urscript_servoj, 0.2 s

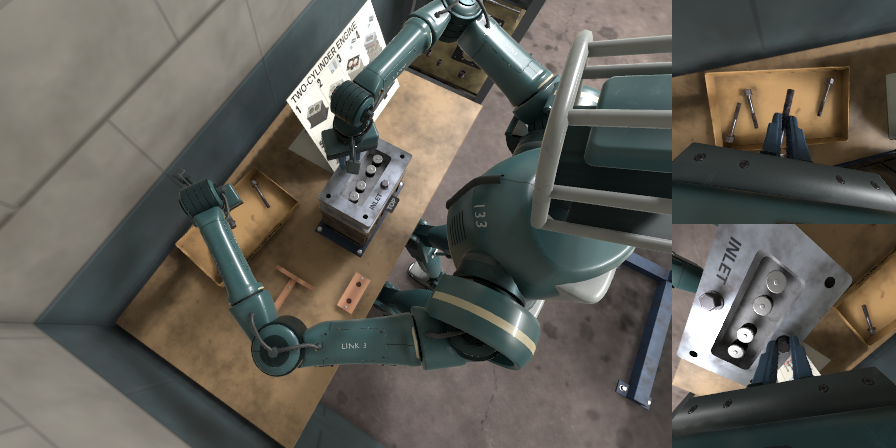R joints 105 16 -93 98 -75 90 -55, 405 0 221, 0 0 -100, 68 73 0, 18. L joints 80 38 -72 71 -102 81 6, 623 242 150, 27 -14 -95, -42 -91 1, 8. Torso joints 354. Base. Camera 230 339 898, 17 -27 -95, -86 -52 -1
servoj([1.8349, 0.2712, -1.6175, 1.7082, -1.3170, 1.5647, -0.9659]) # right
rq_move(213) # right
servoj([1.3948, 0.6701, -1.2637, 1.2438, -1.7854, 1.4057, 0.1051]) # left
rq_move(236) # left
set_torso([0.354])
set_base([0.000, 0.000, 0.0000])

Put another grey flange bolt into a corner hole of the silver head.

servoj([1.8789, 0.2719, -1.6669, 1.7145, -1.2798, 1.5139, -0.5039]) # right
rq_move(255) # right
rq_move(254) # left
set_base([0.000, 0.000, 0.0001])
